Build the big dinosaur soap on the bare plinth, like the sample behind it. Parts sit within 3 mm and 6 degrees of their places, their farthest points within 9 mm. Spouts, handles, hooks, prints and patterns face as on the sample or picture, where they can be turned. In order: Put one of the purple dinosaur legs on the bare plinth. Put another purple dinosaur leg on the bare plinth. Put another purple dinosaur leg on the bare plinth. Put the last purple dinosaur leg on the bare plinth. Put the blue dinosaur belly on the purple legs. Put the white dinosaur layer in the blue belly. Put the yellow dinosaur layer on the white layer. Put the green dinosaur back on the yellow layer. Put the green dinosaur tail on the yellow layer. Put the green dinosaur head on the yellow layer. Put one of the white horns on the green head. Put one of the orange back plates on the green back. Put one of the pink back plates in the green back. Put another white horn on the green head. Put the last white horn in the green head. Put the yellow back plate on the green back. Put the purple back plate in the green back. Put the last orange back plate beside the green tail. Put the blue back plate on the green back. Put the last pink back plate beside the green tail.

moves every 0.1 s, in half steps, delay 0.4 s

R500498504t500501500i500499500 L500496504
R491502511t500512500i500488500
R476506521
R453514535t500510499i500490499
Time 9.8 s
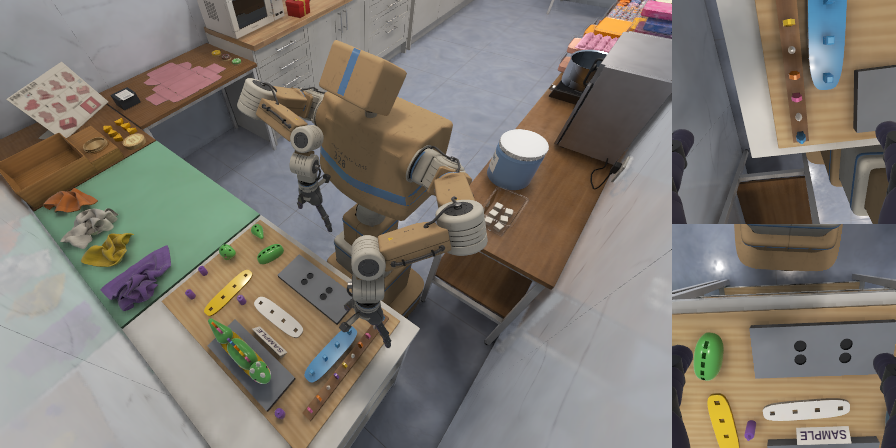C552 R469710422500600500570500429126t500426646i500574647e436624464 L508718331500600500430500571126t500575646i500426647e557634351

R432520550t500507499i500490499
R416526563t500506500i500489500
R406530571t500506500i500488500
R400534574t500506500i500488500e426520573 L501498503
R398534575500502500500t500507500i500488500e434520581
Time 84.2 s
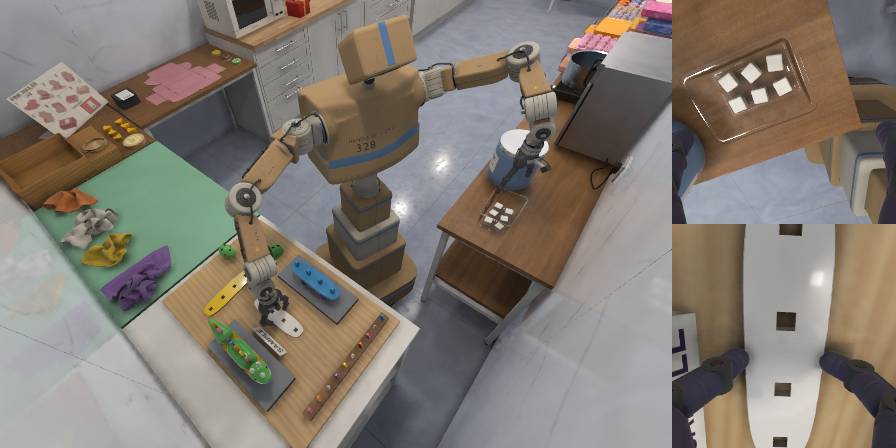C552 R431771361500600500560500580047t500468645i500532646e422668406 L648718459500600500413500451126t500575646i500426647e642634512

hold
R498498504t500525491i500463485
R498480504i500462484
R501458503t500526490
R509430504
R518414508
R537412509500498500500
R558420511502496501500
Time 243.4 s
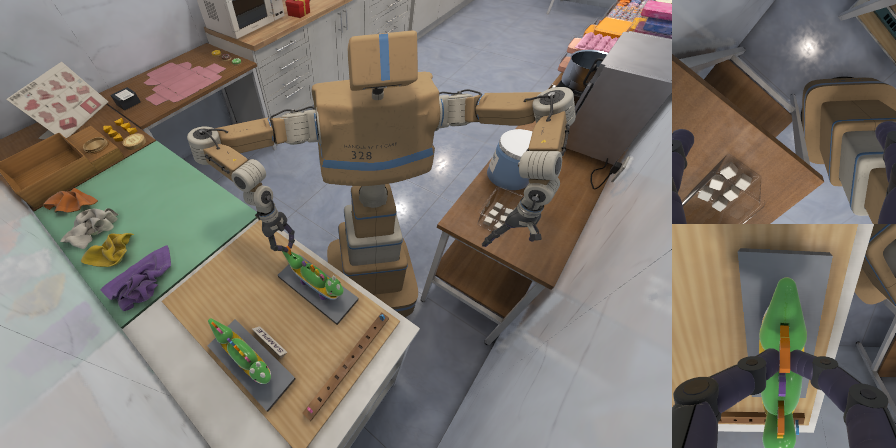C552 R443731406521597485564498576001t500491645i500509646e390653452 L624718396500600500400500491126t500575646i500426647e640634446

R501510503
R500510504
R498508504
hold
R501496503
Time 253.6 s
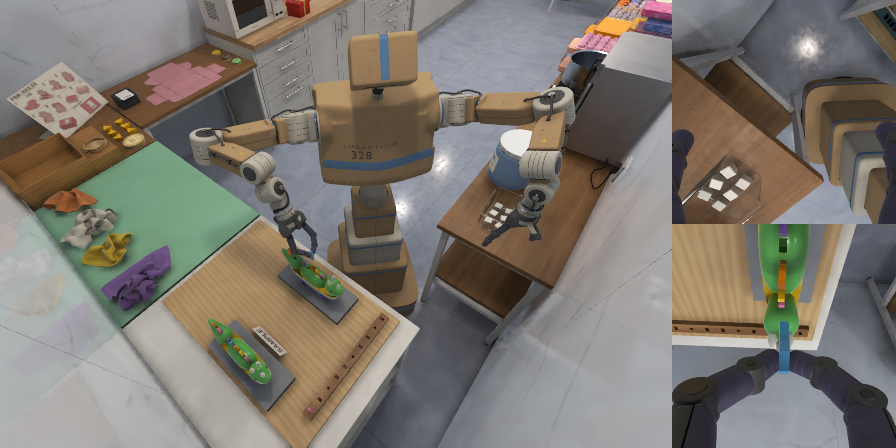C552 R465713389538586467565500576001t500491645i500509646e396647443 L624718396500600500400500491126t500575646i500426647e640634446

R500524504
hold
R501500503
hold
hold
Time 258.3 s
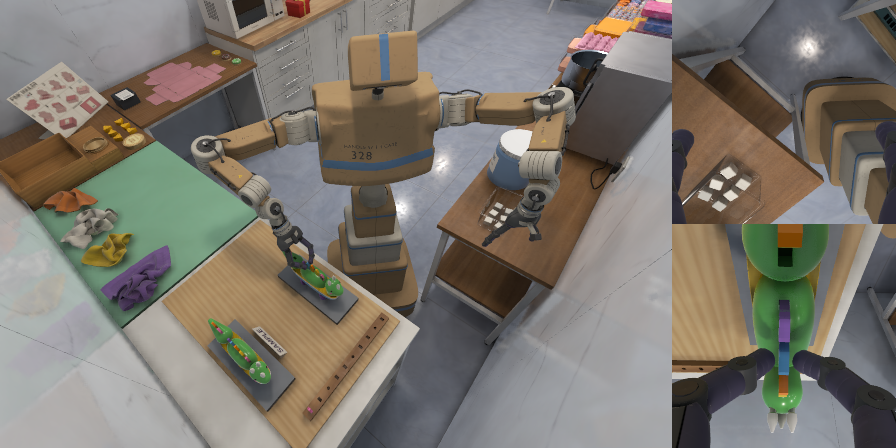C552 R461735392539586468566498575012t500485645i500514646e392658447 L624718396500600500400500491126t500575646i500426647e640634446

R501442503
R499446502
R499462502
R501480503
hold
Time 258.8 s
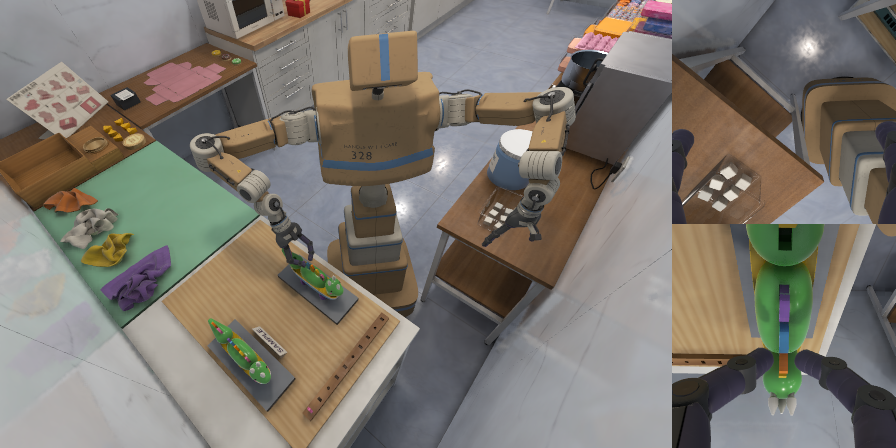C552 R461729392539586468566498575014t500484646i500516647e392656448 L624718396500600500400500491126t500575646i500426647e640634446

hold
hold
B498498508
B494494524
B489488542
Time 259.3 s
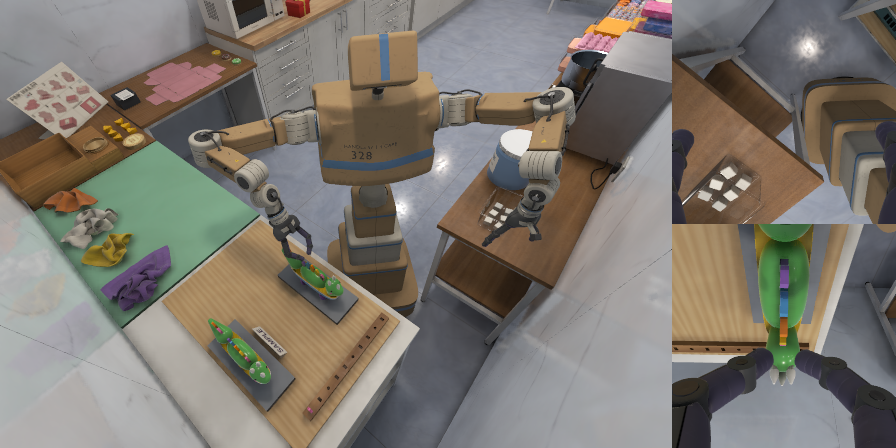C552 R461721392539586468566498575014t500484646i500516647e392653449 L624718396500600500400500491126t500575646i500426647e640634446

B486484554
B484483560
B484484560
B487486551
B491490535
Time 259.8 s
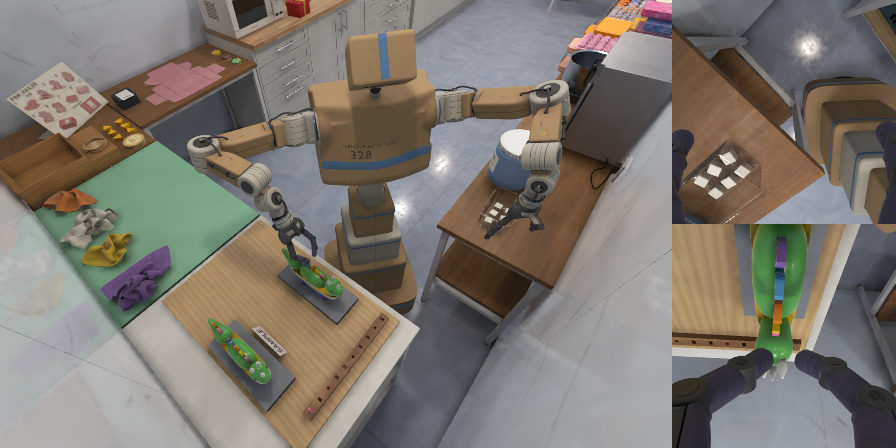C552 R466721390541586472559498581014t500484646i500516647e392653442 L628718407500600500402500483126t500575646i500426647e640634456

B496495518
B500497514
B503495526
B505492543
B507490555
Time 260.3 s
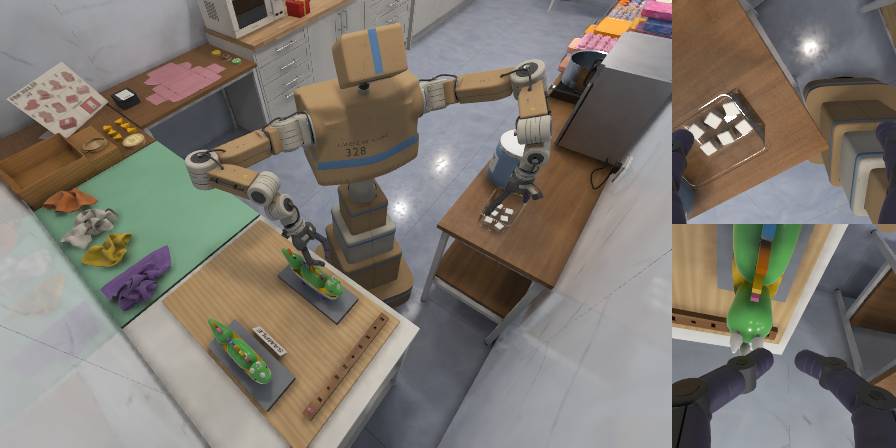C552 R477721387546586479544498590014t500484646i500516647e396653424 L634718432500600500406500466126t500575646i500426647e637634484

B508489561
B508489560
B506491549
B504493534
B502497516
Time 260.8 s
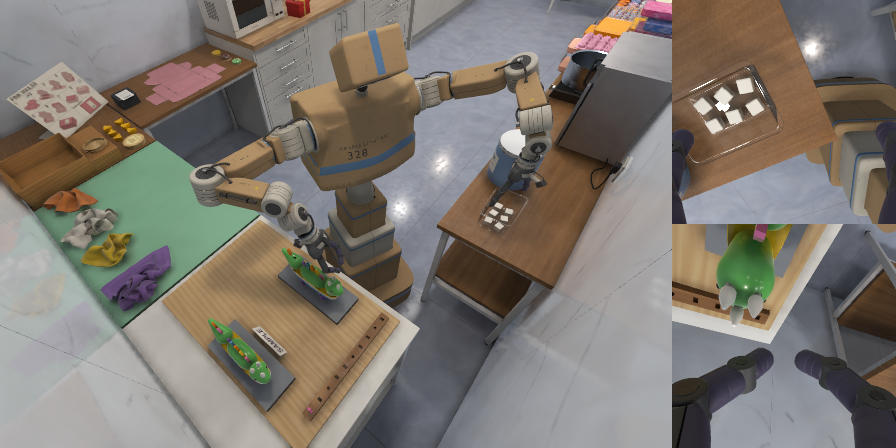C552 R491721380548586486532498595014t500484646i500516647e404653408 L640718446500600500412500453126t500575646i500426647e636634496

R498496504 B503497514
B507493527
B513489545
B516486557
B517485561
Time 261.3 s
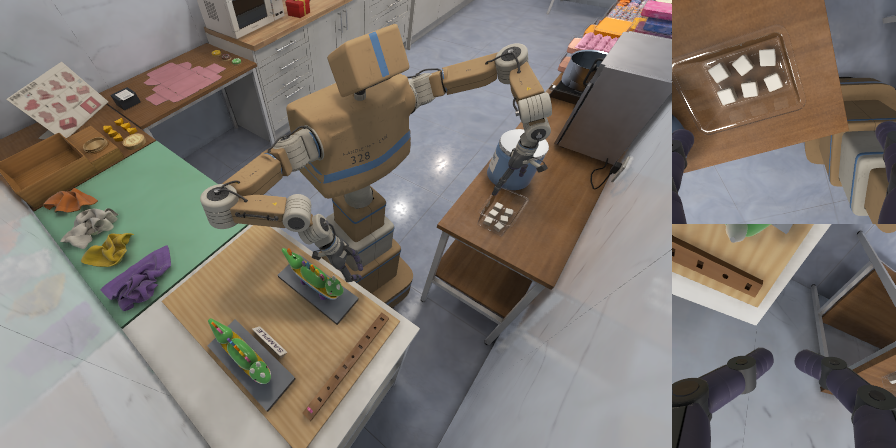C552 R504721374550586492519498598014t500484646i500516647e416653389 L644718459500600500418500442126t500575646i500426647e633634511

B516486557
B514489548
B509493531
hold
hold
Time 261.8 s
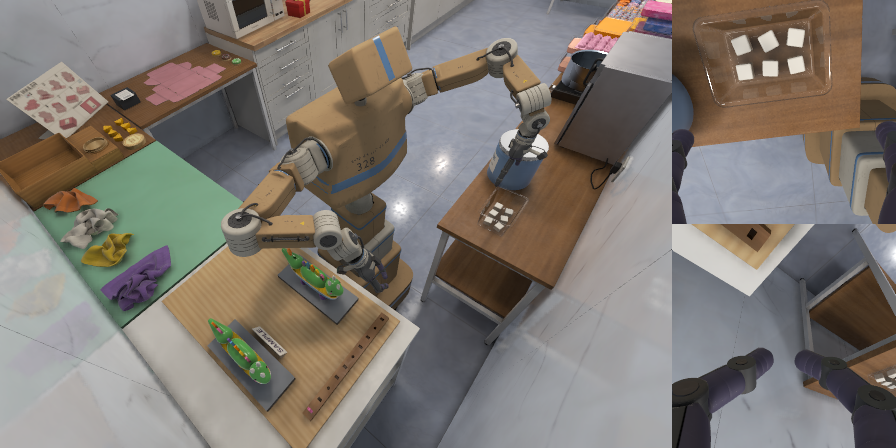C552 R526722366550586501501498600014t500484646i500516647e434653367 L647718474500600500430500428126t500575646i500426647e628634522

hold
hold
hold
R489502489
R473508476500502500500
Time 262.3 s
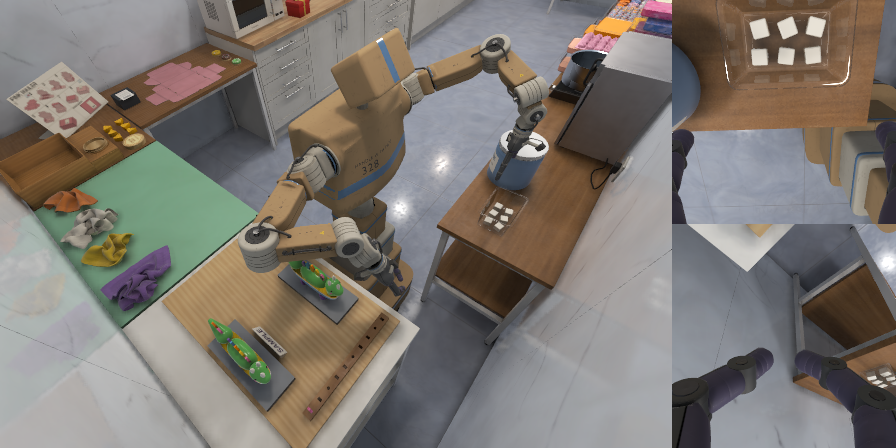C552 R535721364550586505494498600014t500484646i500516647e446653355 L648717481500600500436500423126t500575646i500426647e625634529

R457516458501506503500
R446522443502508505500
R436526430503516508500
R426530422504524510500
R421532418504528512500
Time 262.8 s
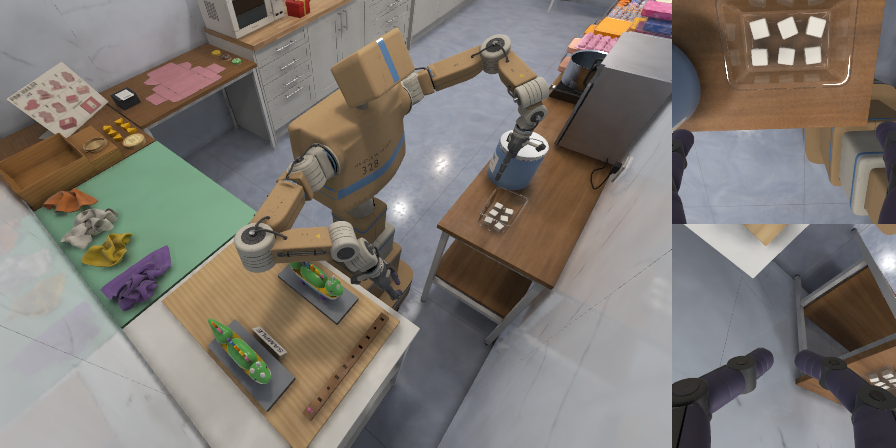C552 R532723360550587505495498600014t500484646i500516647e444655356 L648718481500600500436500423126t500575646i500426647e625634528

R423532419503528514500
R423532419503530514500
R424532421501530513500
R423532419501532513500
R423530419499532513500
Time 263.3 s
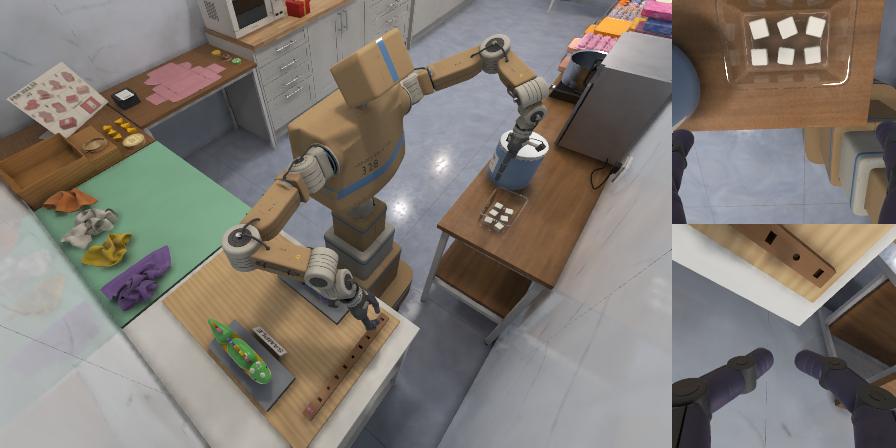C552 R513731340543590500513494599014t500484646i500516647e434660360 L648718481500600500436500423126t500575646i500426647e625634528

R425530419500530511500
R424532417500532511500e522496488
R426532417497532512500e532494485
R427528420495530511500e537496483
R428528423496524509500
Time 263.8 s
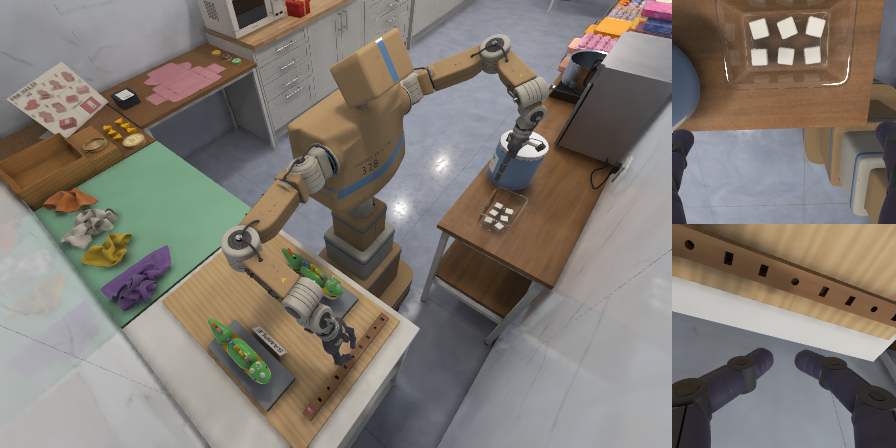C552 R493740318532594492540494592014t500484646i500516647e432662361 L648718481500600500436500423126t500575646i500426647e625634528

R433526427496518505500
R445522438497512503500
R457516452497506503500
R475508470
R486502486
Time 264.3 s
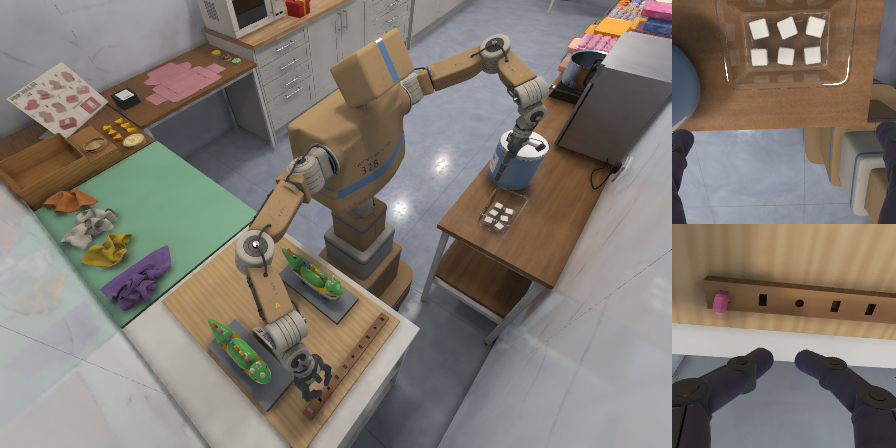C552 R473750297522597486561498579014t500484646i500516647e440662357 L648718481500600500436500423126t500575646i500426647e625634528

R495498496
hold
hold
hold
hold
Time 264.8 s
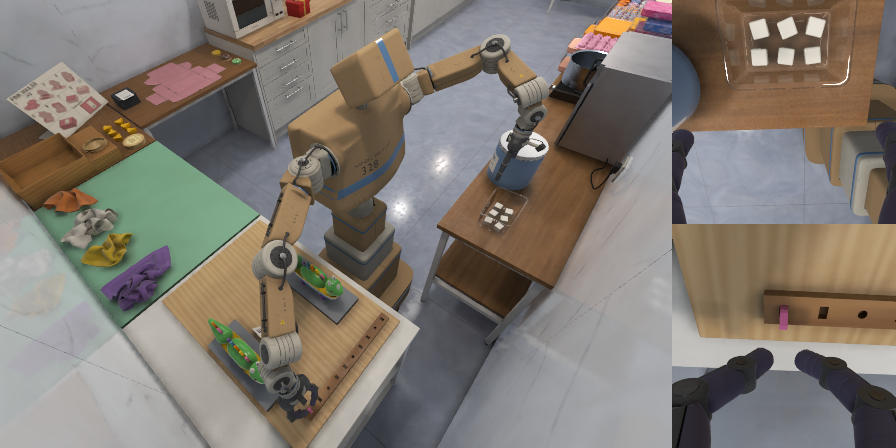C552 R465753287520597484564500577014t500484646i500516647e452667353 L648718481500600500436500423126t500575646i500426647e625634528

hold
hold
R501496507
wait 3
R498508504
R496522505
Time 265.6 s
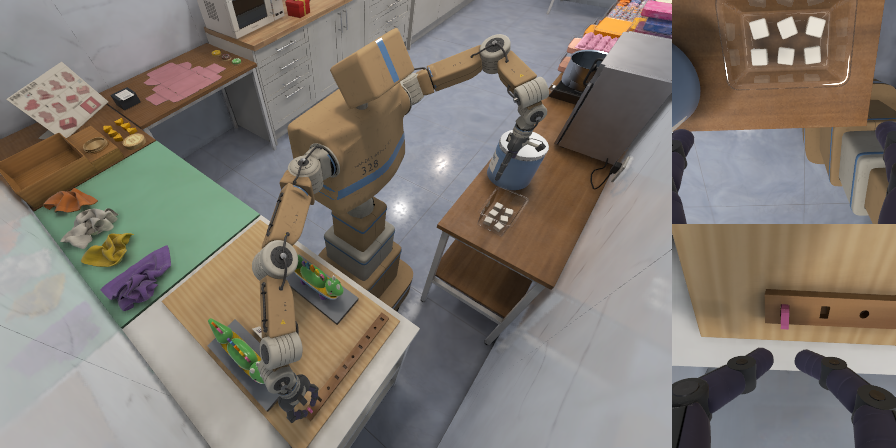C552 R465754287520597483564500577014t500484646i500516647e452667353 L648718481500600500436500423126t500575646i500426647e625634528

R495530507500502500500
R498530506
R498528504500500500500
R498524504
R500518504
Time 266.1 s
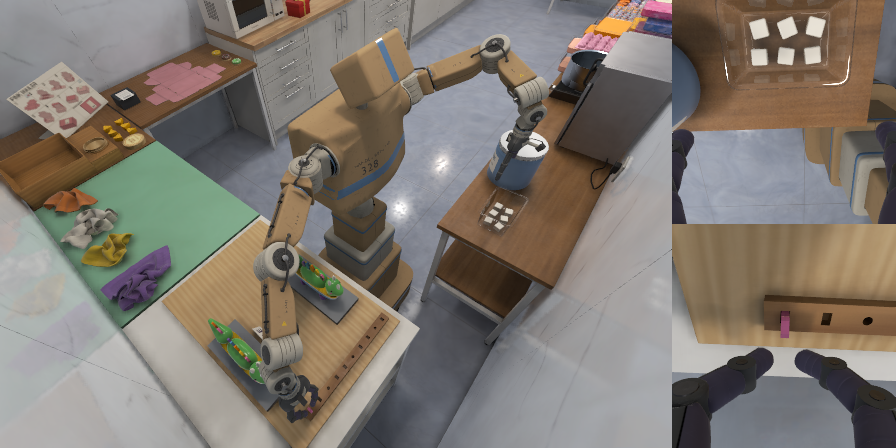C552 R464757287520597483564500577014t500484646i500516647e452669353 L648718481500600500436500423126t500575646i500426647e625634528

R500510504
hold
hold
R500496504
hold
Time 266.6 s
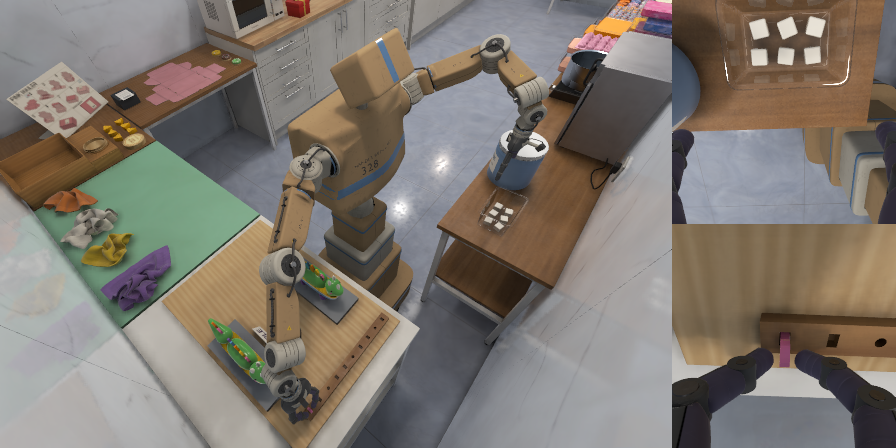C552 R464764287519597484565500576014t500484646i500516647e455675353 L648718481500600500436500423126t500575646i500426647e625634528

Rt500505500i500494500
hold
Rt500505500i500494500
Rt500505500i500494500
Rt500501500i500498499
Rt500506497i500489495
Rt500512494i500481490
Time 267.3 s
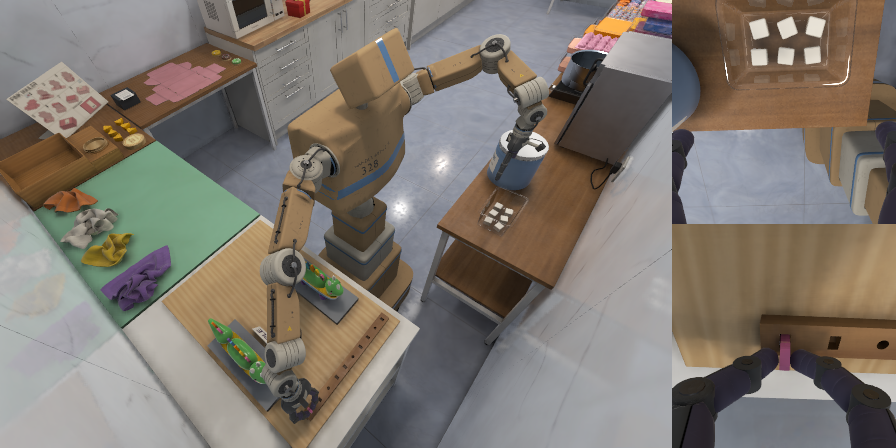C552 R464765287520597484565500576006t500488646i500511647e455675354 L648718481500600500436500423126t500575646i500426647e625634528

Rt500516492i500476487
hold
Rt500516492
hold
hold
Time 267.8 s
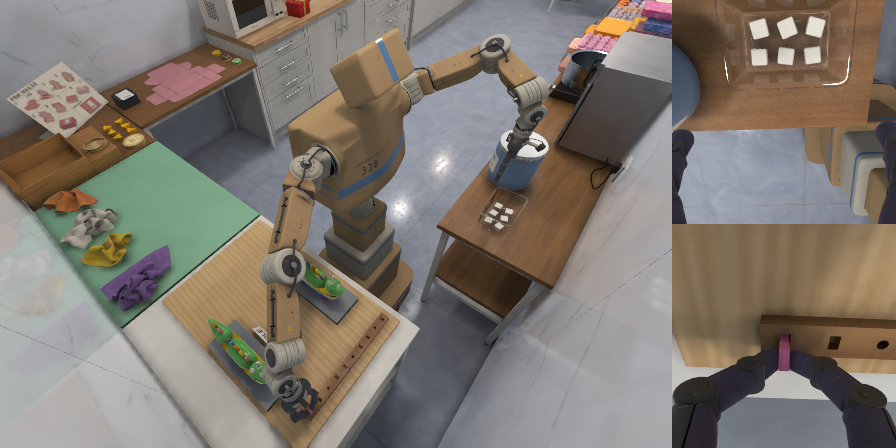C552 R464765287520597484565500576001t500490646i500509646e455675354 L648718481500600500436500423126t500575646i500426647e625634528

R500480506
R503464508
R518456520
R537460537501498498500
R560460555502492501500
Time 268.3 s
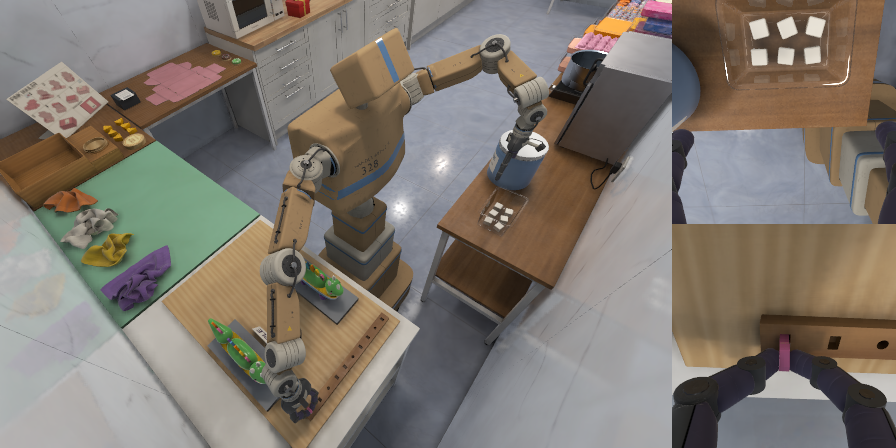C552 R464765287519597484565500576001t500491646i500509646e455675354 L648718481500600500436500423126t500575646i500426647e625634528

R576462568502488501500
R587464577500480500500
R588468580501474498500
R591470583503468499500
R590472581503464499500
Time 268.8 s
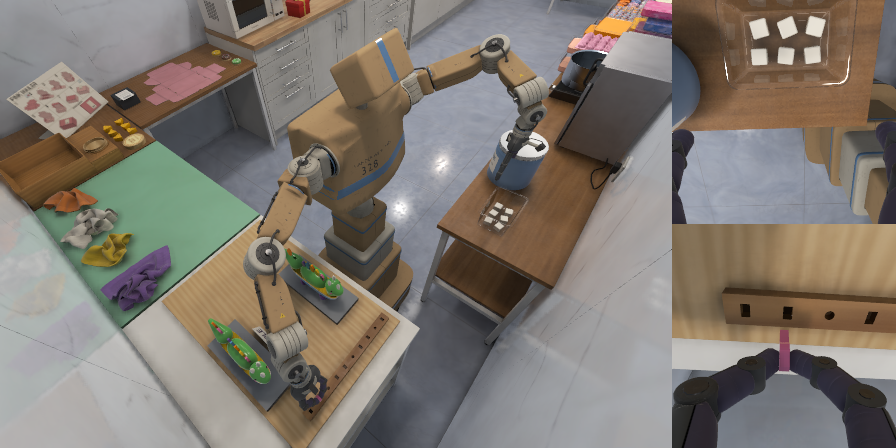C552 R474755295520597484562500578001t500491646i500509646e445666355 L648718481500600500436500423126t500575646i500426647e625634528

R592472581502460501500
R590472581502462501500
R592470581501462498500
R590470581501462498500
R592470581503460499500
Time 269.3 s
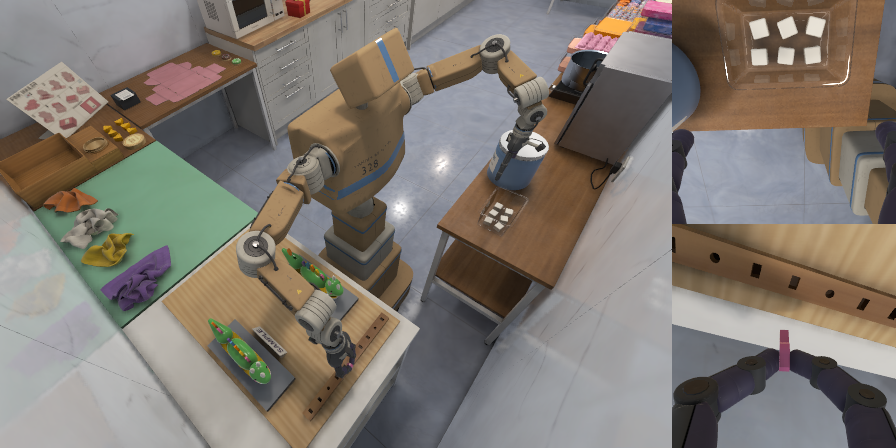C552 R500747317524597491536500593001t500491646i500509646e443662356 L648718481500600500436500423126t500575646i500426647e625634528

R589472578503462499500e570478488
R589472578502462501500
R591470579500460500500
R590470581501460498500
R589472578501462498500
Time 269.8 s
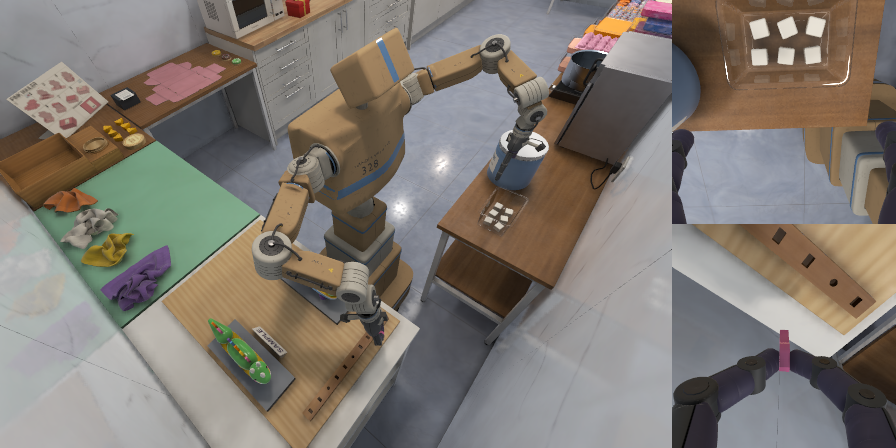C552 R521741336525597499506500600001t500491646i500509646e452660353 L648718481500600500436500423126t500575646i500426647e625634528

R589472578500462500500
R591470579500462500500
R590470581501462498500e603476529
R590470581501462498500e601476538
R589470578501462498500e607476551
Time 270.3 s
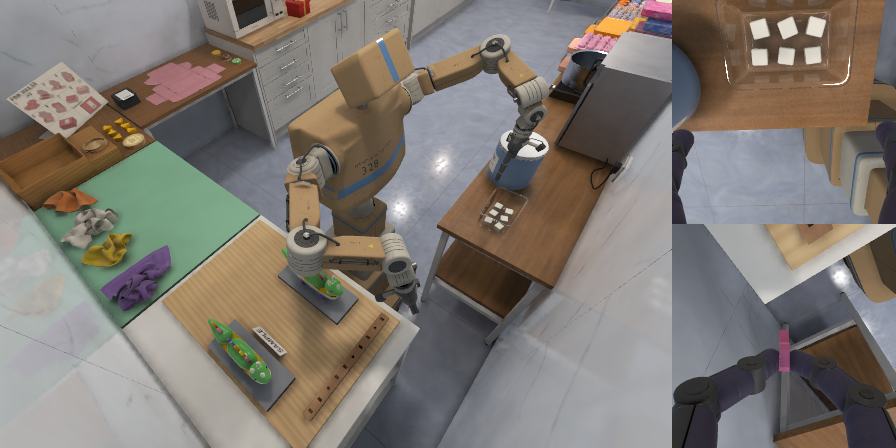C552 R545734356524597507471500596001t500491646i500509646e473654352 L648718481500600500436500423126t500575646i500426647e625634528

R589472578501464498500
R588472575501468498500
R587472577500472500500
R583472576500478500500
R581472572499484497500
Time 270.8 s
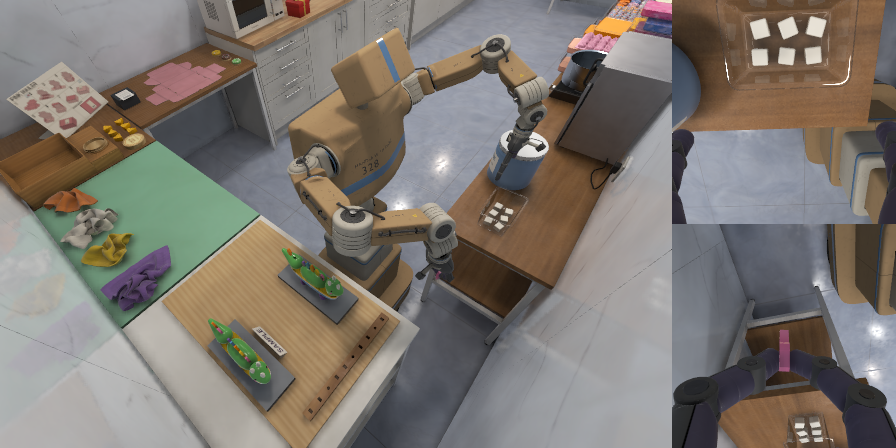C552 R570727377520597516440500580001t500491646i500509646e499648361 L648718481500600500436500423126t500575646i500426647e625634529

R564476559499492497500
R549482544
R530488527
R515492515501500498500
R504496506
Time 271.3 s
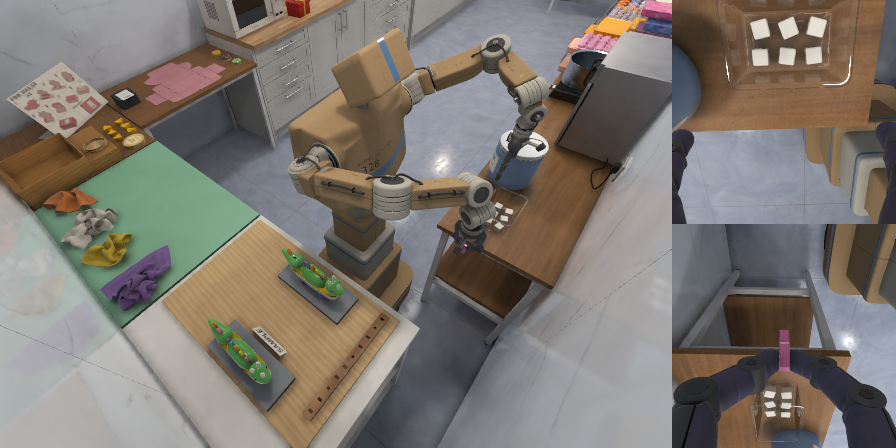C552 R592720396516597519424500565001t500491646i500509646e523644382 L649718482500600500436500423126t500575646i500426647e625634529

hold
R493498501
hold
hold
hold
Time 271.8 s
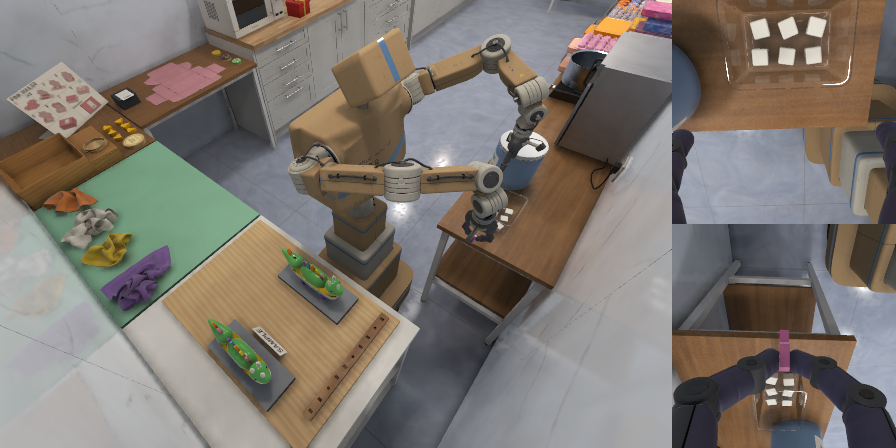C552 R599718401516597520424500565001t500491646i500509646e531645394 L648718481500600500436500423126t500575646i500426647e625634528

hold
hold
R490500498
R488502497
L496496500
R491498501
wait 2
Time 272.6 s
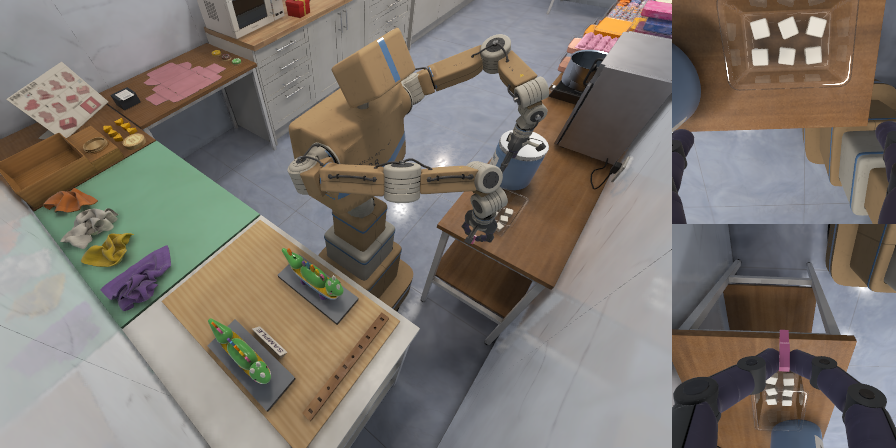C552 R599718401517597520424500565001t500491646i500509646e531644394 L649718482500600500436500423126t500575646i500426647e625634529

B500500498
B498502489
B495505475
B492509460
B490512447
